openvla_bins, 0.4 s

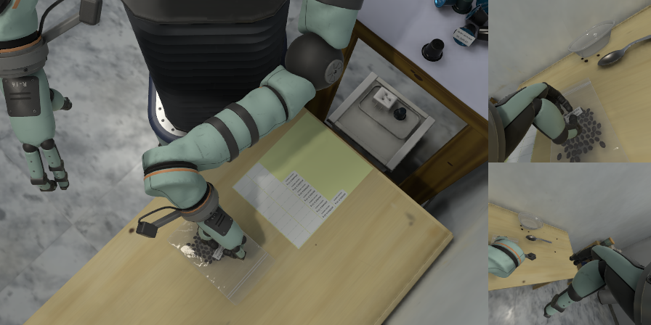R -215 -23 595, 0 30 95, 2 95 -30, 81, tips 13 -10 103, 18 89 104, 3 90 105. L -37 147 846, -9 48 87, -90 -42 14, 3, tips 15 -26 90, 15 -48 92, 5 -36 60. Camera 859, 0 -31 -95

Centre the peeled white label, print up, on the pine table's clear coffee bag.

128 128 128 128 128 128 255 128 128 128 128 128 128 128 128 128 128 128 128 128 128 128 11 128 130 129 128 127 129 128 128 128
